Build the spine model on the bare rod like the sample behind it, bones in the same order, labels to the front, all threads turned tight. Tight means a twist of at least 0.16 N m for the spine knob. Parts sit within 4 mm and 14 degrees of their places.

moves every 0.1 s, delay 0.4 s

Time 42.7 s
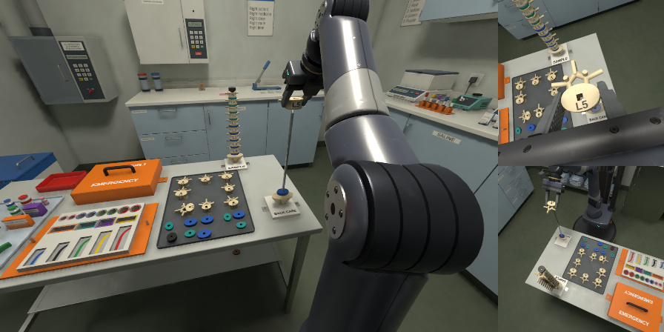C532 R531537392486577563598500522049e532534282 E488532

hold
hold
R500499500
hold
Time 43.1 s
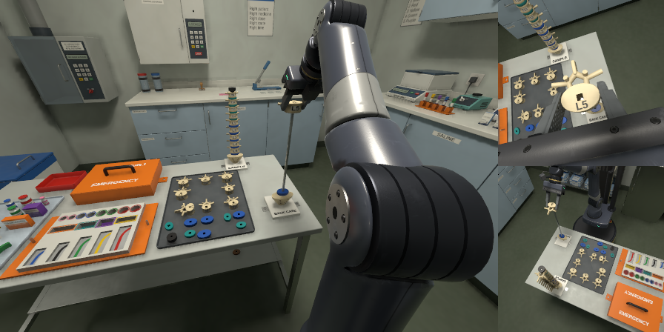C532 R531539392486577563598500522049e532534281 E488532

R500503500
R500509499
R500520499
R500535500
R501546500
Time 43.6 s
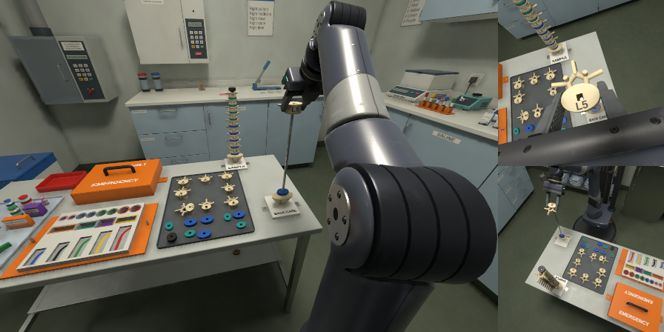C532 R531540392486577563598500522049e532534281 E488532

R501552500
R501555500
R501555500
R501556501
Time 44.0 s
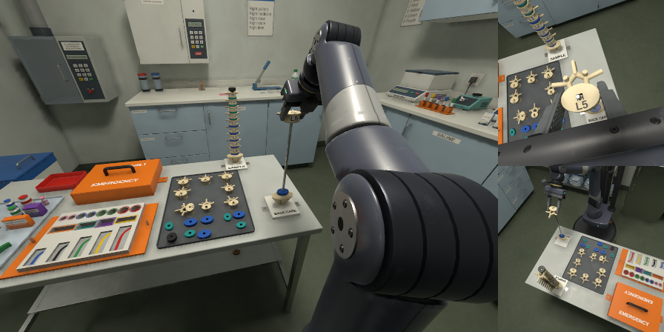C532 R531549392486577563598500522049e531533276 E488532

R501556501
R501556501
R501556501
R501553501
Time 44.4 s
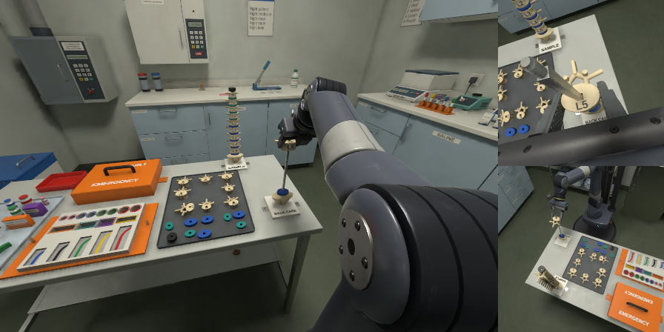C532 R531572392486577563598500522049e531533271 E488532

R500547501
R501537501
R501523501
R501512501500500500510
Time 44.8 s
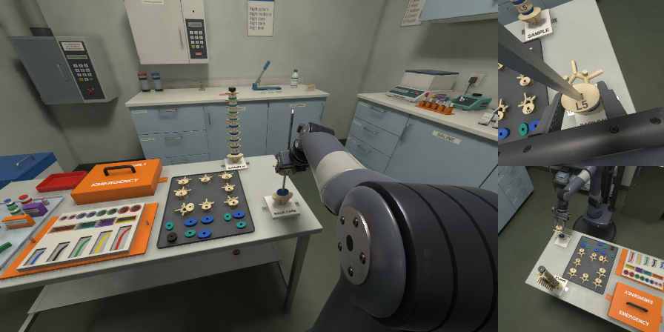C532 R531596392486576563598499522049e531533273 E488532

R501503501500500500509
hold
hold
hold
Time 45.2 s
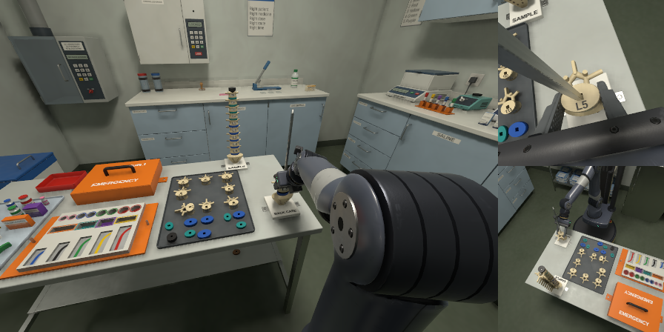C532 R531613392486577563598499522049e531534278 E488532

hold
R500500500
R500500499
R501499493
R502498484500500500495
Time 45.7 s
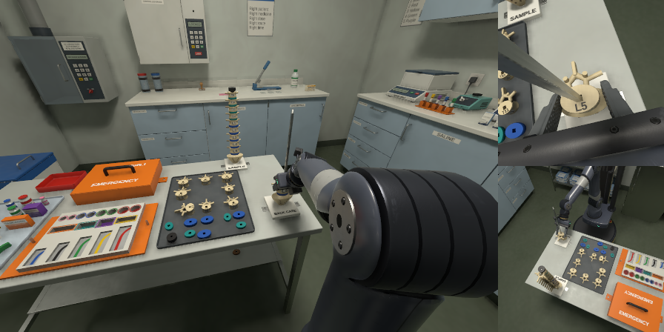C532 R531614392487577563598499522058e531534278 E488532

R501498474
R495500467
R478503469500499501500
R462506474
R453509477499498500500
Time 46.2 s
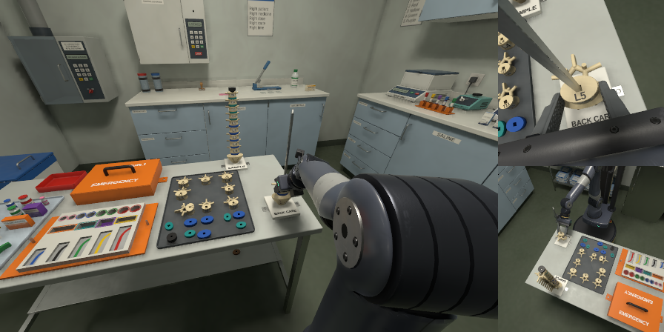C532 R531613387487577563598499522053e531533275 E488532

R451509478
R449510479500498500500
R449509481500497500500
R448510482
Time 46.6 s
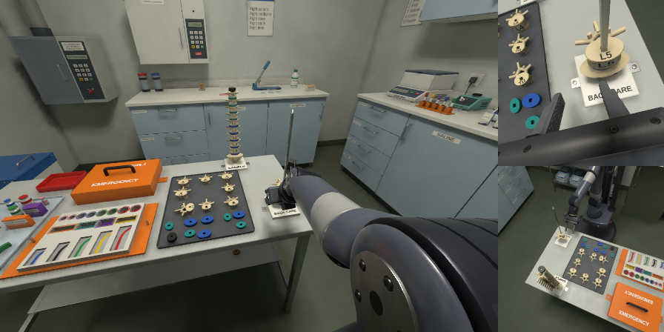C532 R520615375485576563597500523053e530533263 E488532

R449510483500498500500
R448510483500498500500
R448510484500498501500
R449510485500498501500
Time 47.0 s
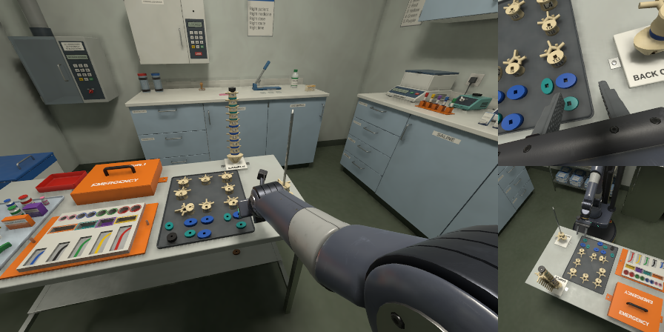C532 R498619366483577562596499527053e532533260 E488532

R454509486500498501500
R465507490
R478504494
R490501497
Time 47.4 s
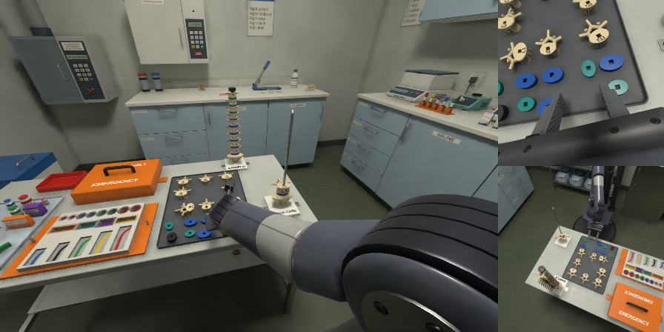C532 R475623359481576562595499530053e530533265 E488532

R498500499500499500500
hold
R501500500
hold
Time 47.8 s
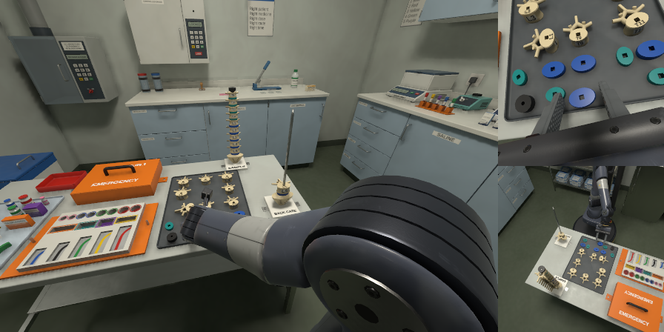C532 R462626354480577561595500531053e524533271 E488532

hold
hold
R500500501
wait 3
R500503500500499500500
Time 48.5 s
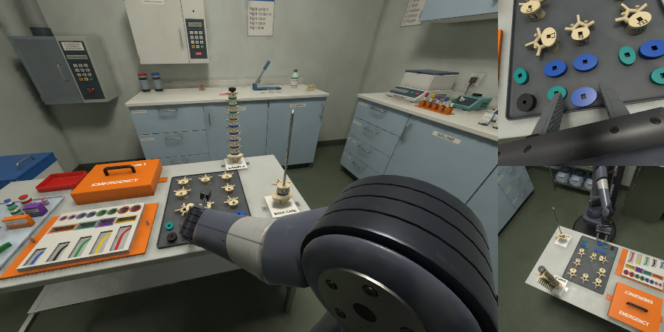C532 R461626354480577561595500532053e524533271 E488532

R500508501500497500500
R500513502500497500500
R500515502500498500500
R500512501
R500507500
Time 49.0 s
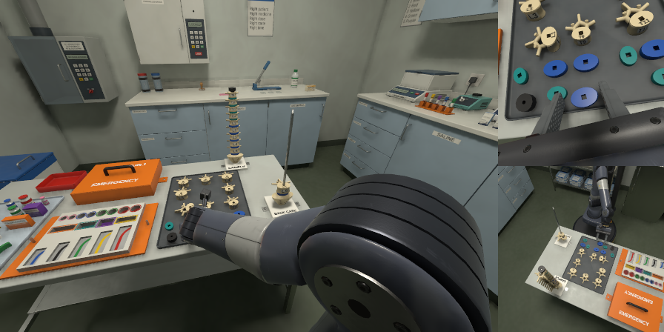C532 R461627355479577561594500533053e524533271 E488532

R501503500
hold
hold
R501500500500500500485
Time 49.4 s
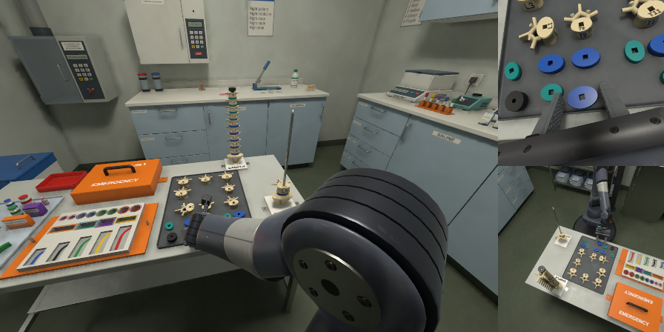C532 R461633355478577560594500535053e521534274 E488532

hold
hold
hold
R500499500
R500493501
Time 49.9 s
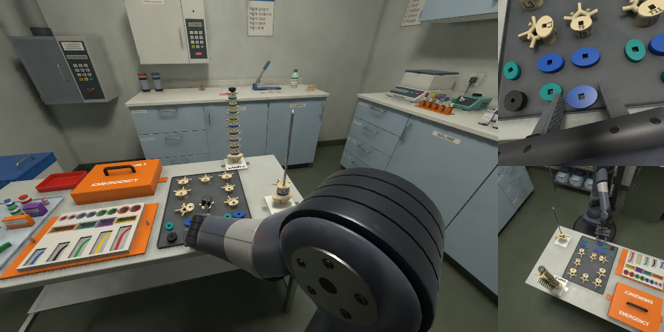C532 R461633355477576560593500536048e521534275 E488532

R500484502500500500490
R502470505500501500500
R505459508
R510452510499502500500
R516451511
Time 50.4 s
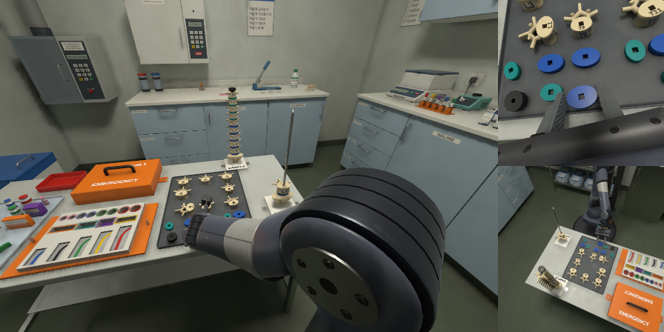C532 R461632355477577560593500535044e521534274 E488532

R522453513500502500500
R526455514
R529456514500502500500
R530456514500502500500
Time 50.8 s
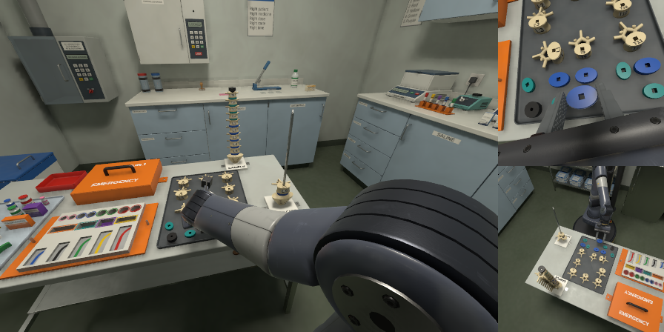C532 R464613359479577560594500533044e529533266 E488532

R529457514500502500500
R529456515500502500500
R530456515500502500500
R529457514501502500500
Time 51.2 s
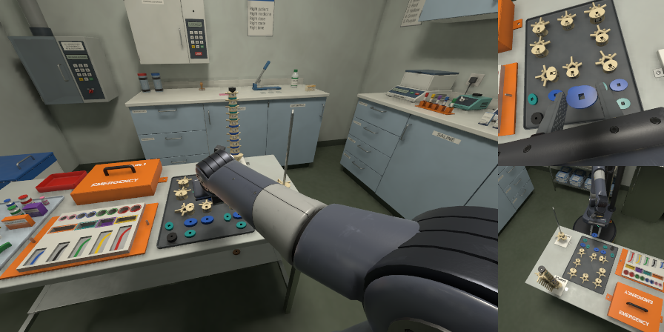C532 R473596365480577561595500531044e533533261 E488532

R529457514501503500500
R529457514
R529457515500502500500
R529458515500502500500
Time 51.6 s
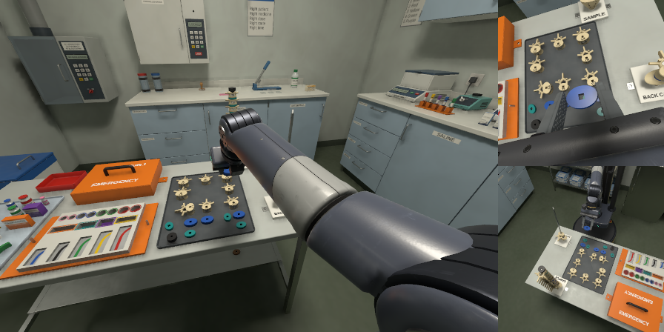C532 R486577371482577561596500529044e533533259 E488532

R530458514500502500500
R531458515500502500500
R533463516500502500500
R537469517501502499500
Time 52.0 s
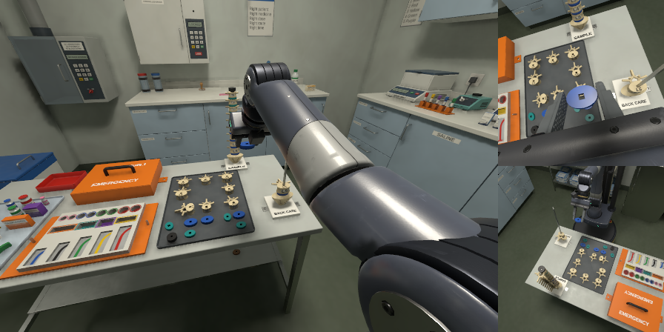C532 R498558377483577562597500526044e531533262 E488532

R541480517
R542491516500501500500
R533498512
R521501508
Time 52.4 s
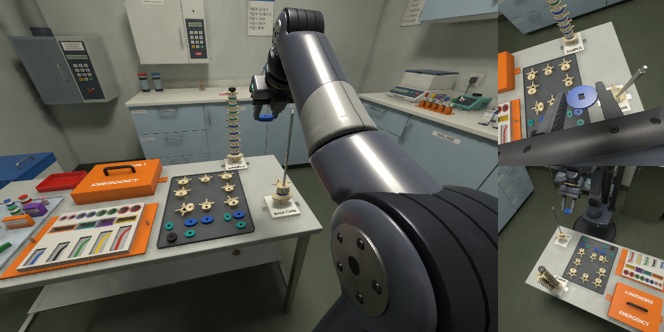C532 R512541384485577562597501523044e529533272 E488532

R509501503
hold
hold
hold
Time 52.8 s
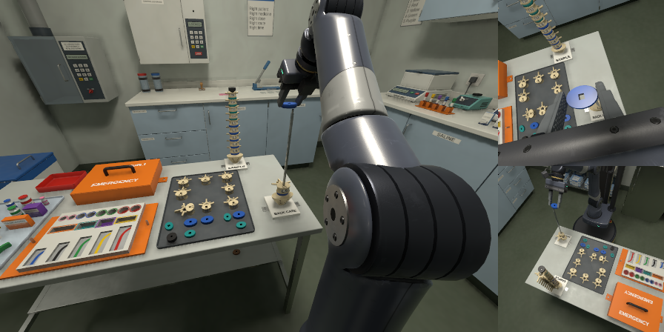C532 R528536391486577562598500522044e531534282 E488532

R500500500
hold
R500501499
R500504499
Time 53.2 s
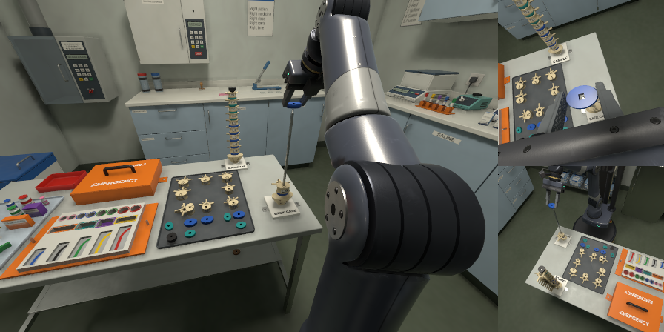C532 R531536392486577563598500521044e532534282 E488532

R500505499
R500505499
R500505499
R500505499
R500504499
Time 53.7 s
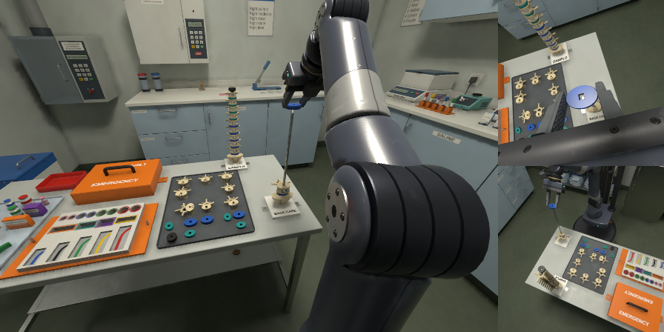C532 R531538391486577563598500521044e532534281 E488532

hold
R501501500
hold
hold
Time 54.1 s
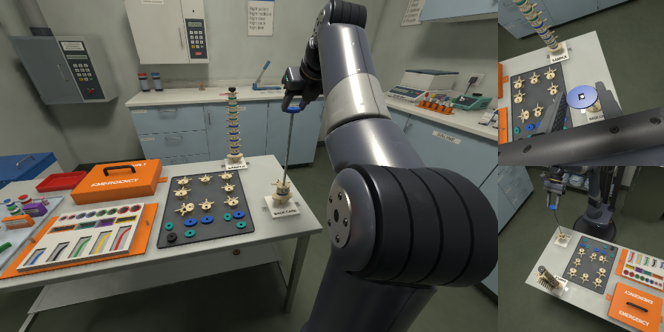C532 R530540391486577563598500521044e531534280 E488532

R500505500
R500513500
R500525500
R500535500
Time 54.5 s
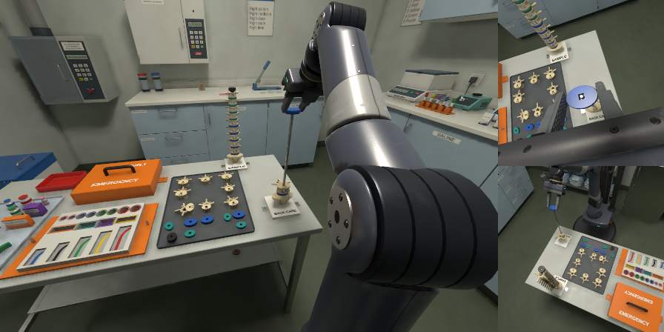C532 R531540391486577563598500521044e531534280 E488532

R500544500
R501550500
R501551500
R500552500
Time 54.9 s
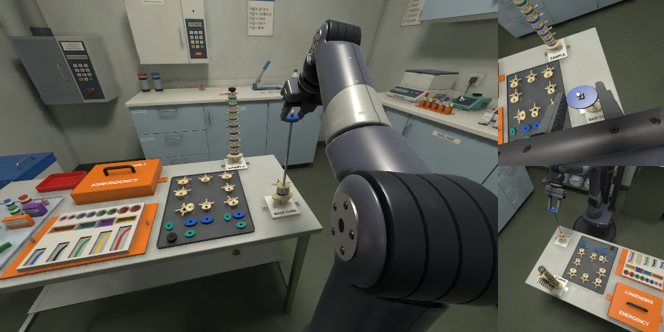C532 R530548392486577563598500521044e531533277 E488532

R500551500
R500552500
R501552500
R500551500
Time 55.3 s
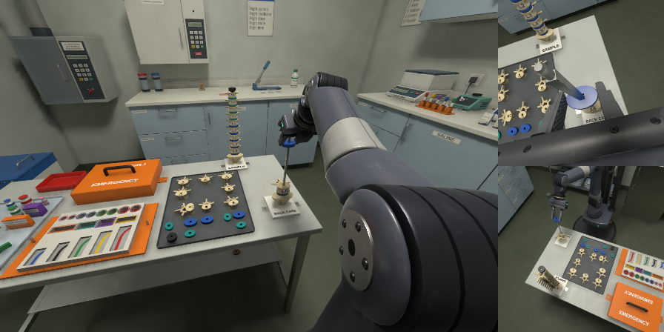C532 R531570392486577563598500521044e531533271 E488532

R500545500
R500538500
R500525500
R500514500500500500510
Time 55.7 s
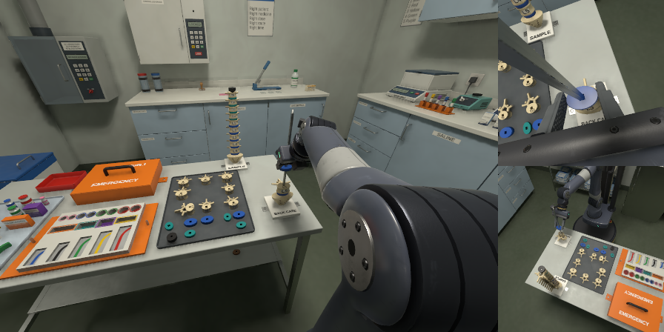C532 R531592391487577563598500521044e531533271 E488532

R500505500500500500509
hold
hold
hold
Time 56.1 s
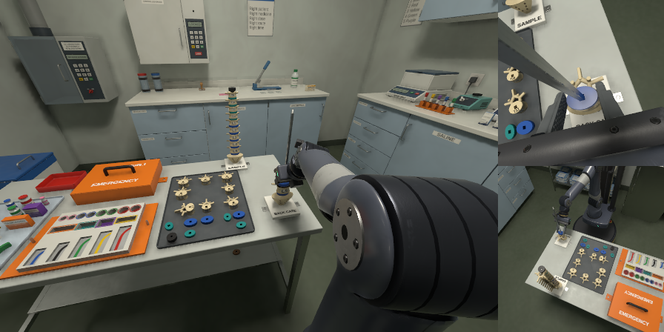C532 R531607391487577563598500521047e531533275 E488532

hold
R502499493
R503499486500500500507
R502498476
R498499472
R485502475
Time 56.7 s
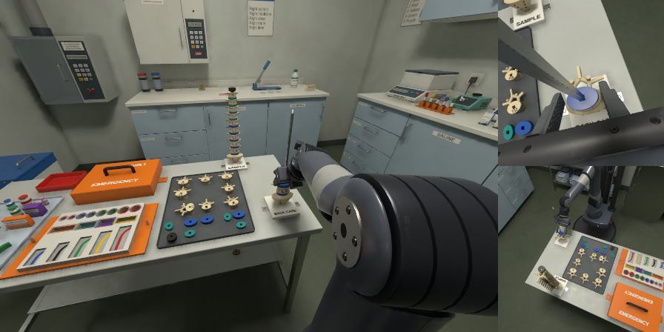C532 R531607391487577563598500521053e531533274 E488532

R471507484500499500500
R459510492
R453511499
R453512509
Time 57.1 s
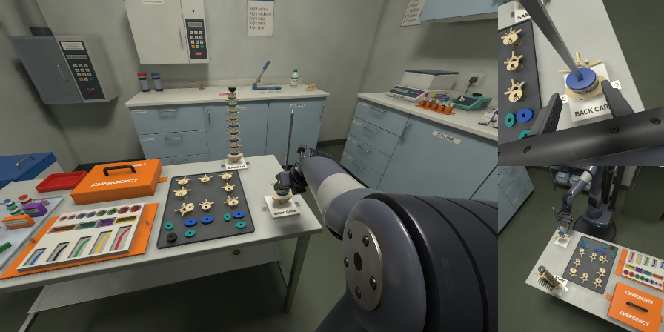C532 R531607382487577563598500521060e530533266 E488532

R456511519500499500500
R460511529
R465510536500499501500
R471509541500498501500
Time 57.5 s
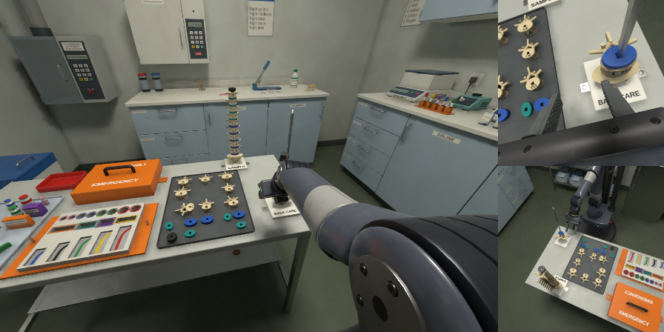C532 R514611378486577563598499522060e530533264 E488532

R474508544
R476508544
R476508545
R476508545500499500500
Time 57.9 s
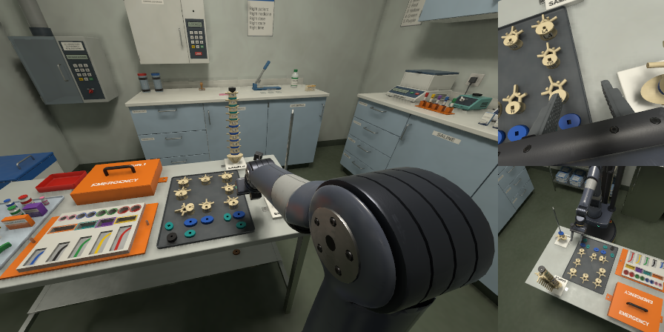C532 R497615390485577562597500523060e526534279 E488532

R476508544500498500500
R478507542
R480506538501499501500
R485504527
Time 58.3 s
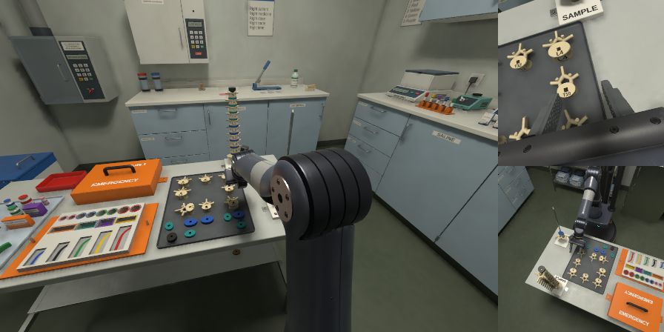C532 R485619409484577562597500525060e519540299 E488532

R491502517
R496500507
hold
hold
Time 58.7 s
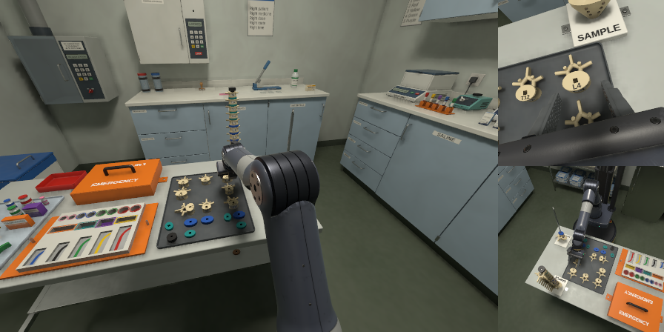C532 R476623427483577561596500527060e512550315 E488532

hold
hold
hold
R501498499
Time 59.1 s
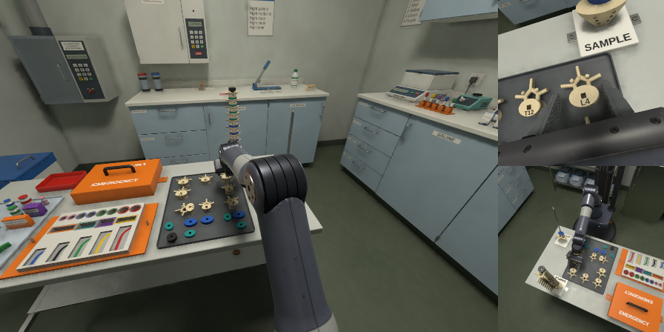C532 R473624431483577562596500527060e511553319 E488532

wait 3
R500503502500499500500
R499508504500498500500
R499516504
R500520502
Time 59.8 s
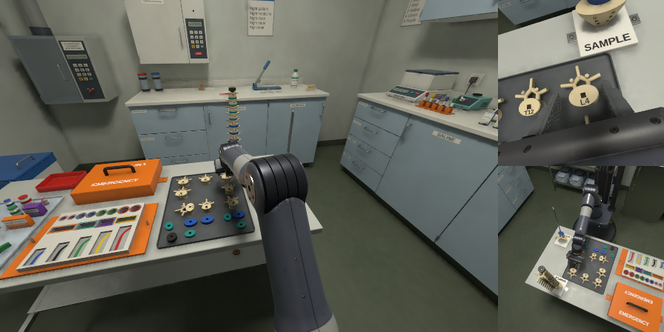C532 R473624431483577562596500527060e511553319 E488532

R501517500
R501510500
hold
R500500499
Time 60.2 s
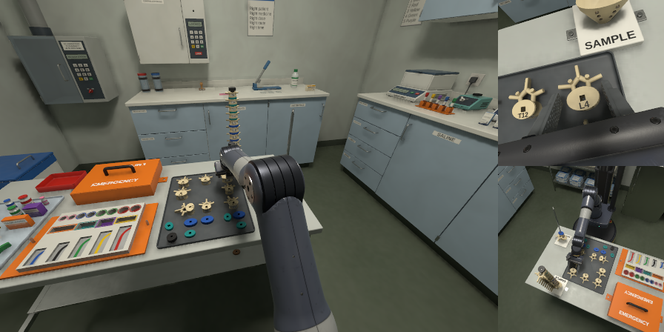C532 R472629433482577561596500529060e510555321 E488532

R500499499500499500481
hold
hold
hold
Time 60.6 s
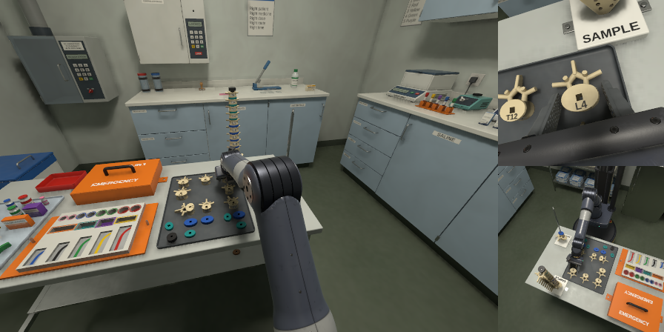C532 R473633433482577561596500528060e510556323 E488532

R501498499
R501492499
R501483499501501500500
R502470498501501500490
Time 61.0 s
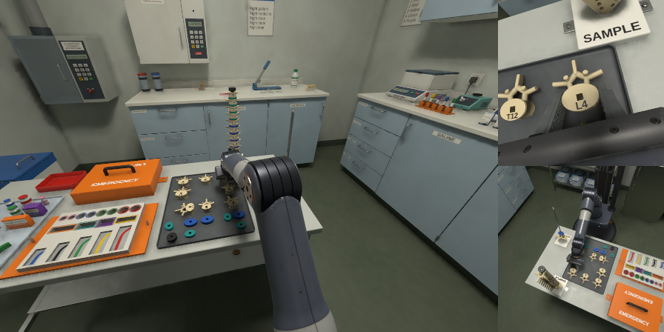C532 R472633433481577561596500529047e510556323 E488532

R504459495500501500500
R509452491
R513450487500501500500
R517452483500501500500
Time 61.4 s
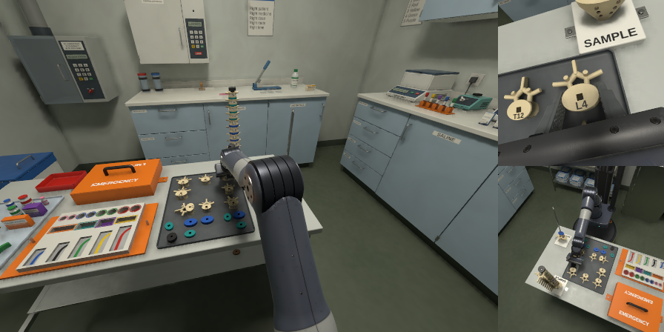C532 R473628433482577562596500529047e510555322 E488532

R520454480500501500500
R523456478500501500500
R523456477
R522457477500501500500
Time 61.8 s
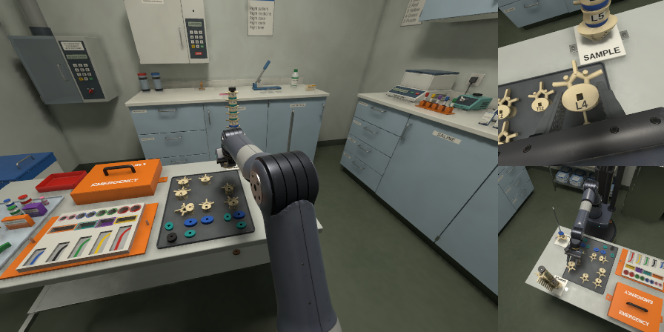C532 R478606428483576562596500527047e515547312 E488532

R523457478
R522457478500501500500
R522456478
R522456477499501500500
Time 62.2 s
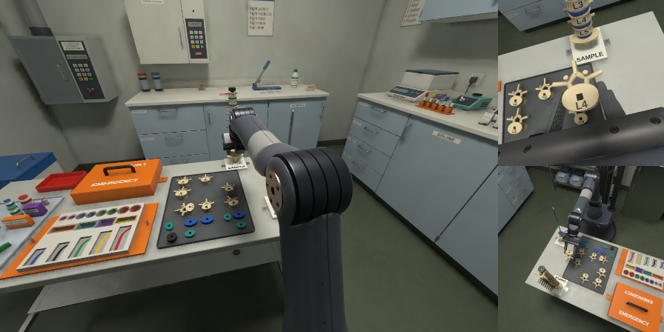C532 R486589420483576562596500526047e519542303 E488532

R523456477500502500500
R523458478
R522457478500501500500
R523456478
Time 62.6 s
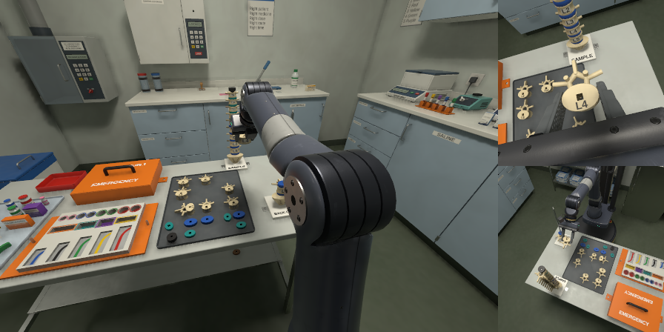C532 R495571410484576562597500525047e524537293 E488532

R524458478500501500500
R528461479
R533468482500501500500
R540479488
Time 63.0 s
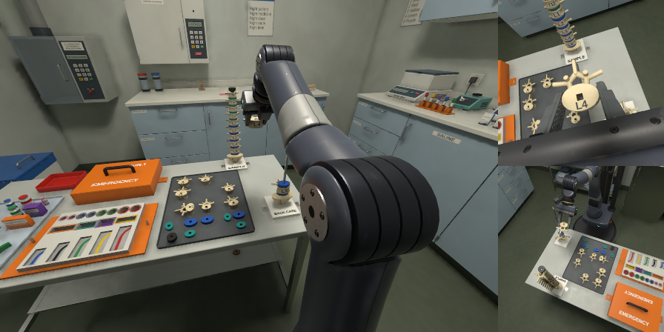C532 R505552401485577563597500523047e527535286 E488532

R542491494
R534499498
R521501499
R509501500
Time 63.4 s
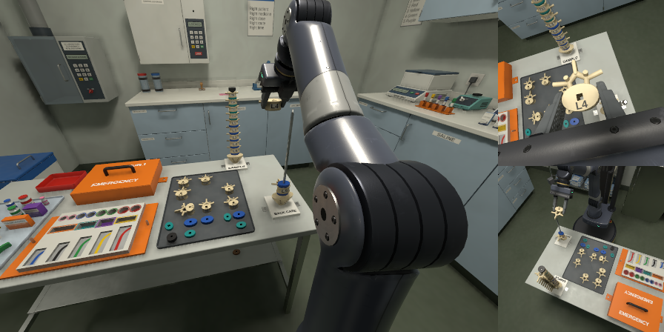C532 R518536393486576563598500522047e529534283 E488532

hold
hold
R500500500
hold
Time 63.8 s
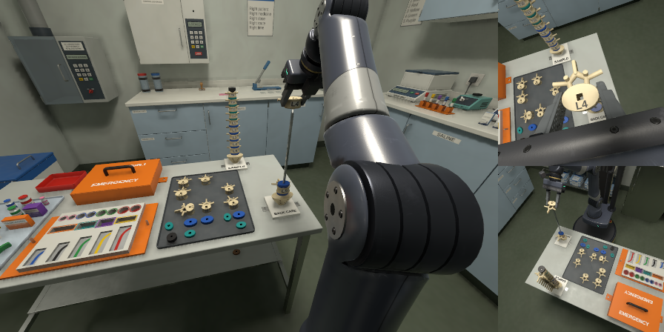C532 R530536392486576563598500522047e532534283 E488532

hold
R500500500
hold
hold
R500500499
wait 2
R500499500499500500500
hold
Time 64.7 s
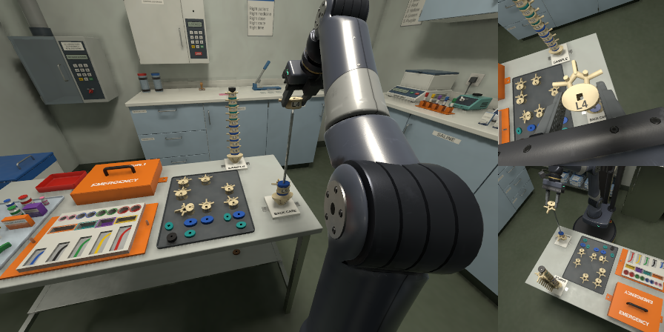C532 R531536392486577563598500522047e532534283 E488532

R500500501499500500500
hold
hold
R501499499
